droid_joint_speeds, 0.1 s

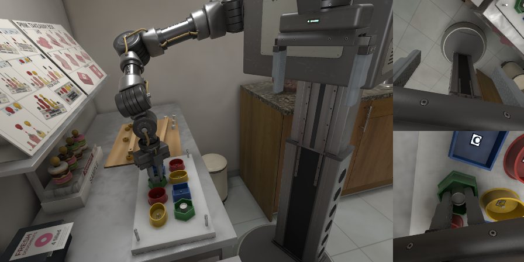R joints 77 35 -115 98 -59 -15 59, 462 -273 49, 0 0 -100, -100 -5 0, 20. L joints 139 17 -115 144 -48 21 -146, 321 138 396, 0 0 -100, 0 -100 0, 110. Torso joints 896. Base. Camera 681 302 506, -52 -73 -44, -79 61 -8

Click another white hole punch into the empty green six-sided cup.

[-0.06, -0.04, 0.00, -0.15, 0.06, 0.03, -0.10, 1.00, -0.02, -0.01, -0.02, -0.06, -0.02, 0.02, -0.06, 0.00, -0.001, 0.000, 0.000, 0.00]
